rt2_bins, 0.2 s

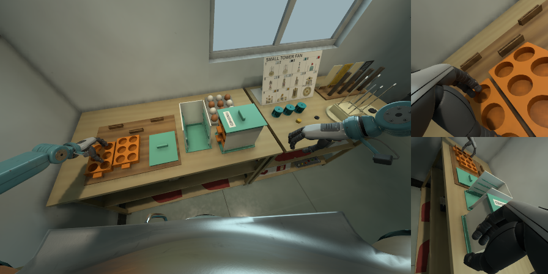R 340 -353 253, 3 2 -100, 51 86 3, 25, tips 15 27 125, 21 67 125, 5 67 125. L 474 497 62, 2 -12 -99, -98 -17 0, 80, tips 15 1 124, 21 -94 125, 4 -94 125. Base. Head -3 55. Camera 110 -4 675, 57 -3 -82, -5 -100 0

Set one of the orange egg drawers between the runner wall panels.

0 128 128 128 128 128 128 187 128 128 128 128 128 128 128 128 128 128 128 114 128 128 128 44 128 128 128 128 128 128 128 128 128 128 128 128 128 128
